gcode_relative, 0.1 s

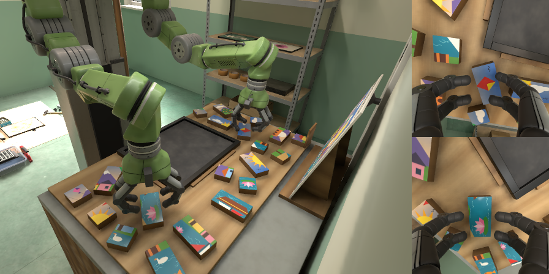R 576 -281 894, 0 0 -100, 58 81 0, 49, tips 18 -34 134, 18 31 130, -18 31 130, -18 -31 130. L 576 162 893, 0 0 -100, -98 -20 0, 40, tips 18 34 146, 18 -22 128, -18 -22 128, -18 22 128. Base. Camera 883 -511 1323, -49 68 -55, 79 61 5

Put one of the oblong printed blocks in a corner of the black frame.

T1 G91 G1 X0.1 Y0.0 Z0.4 A0.0 B0.0 C0.0 S48.5
T2 G91 G1 X-6.2 Y-1.5 Z-1.1 A0.0 B0.0 C4.6 S54.4
T2 M100 (thumb) 0.0 1.2 -2.5
T2 M100 (index) 0.0 -5.2 1.6
T2 M100 (middle) 0.0 -5.2 1.6
T2 M100 (ring) 0.0 5.2 1.6
